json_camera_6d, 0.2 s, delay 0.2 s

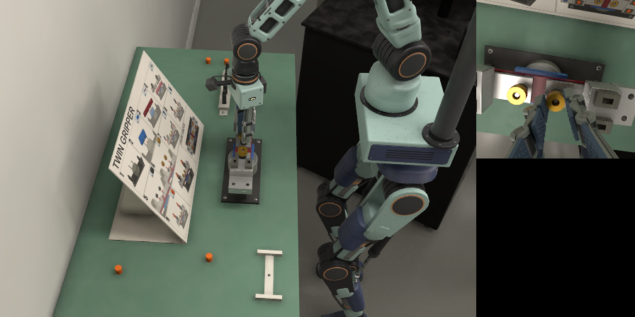R 15 -70 1473, -1 68 73, -35 -68 64, 24. Base. Camera 1144, 1 -69 -73
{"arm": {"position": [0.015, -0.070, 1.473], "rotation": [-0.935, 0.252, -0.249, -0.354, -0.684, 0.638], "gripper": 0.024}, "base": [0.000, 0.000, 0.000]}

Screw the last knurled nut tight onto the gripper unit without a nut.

{"arm": {"position": [0.015, -0.070, 1.472], "rotation": [-0.877, -0.355, 0.324, 0.481, -0.637, 0.603], "gripper": 0.015}, "base": [0.000, 0.000, 0.000]}
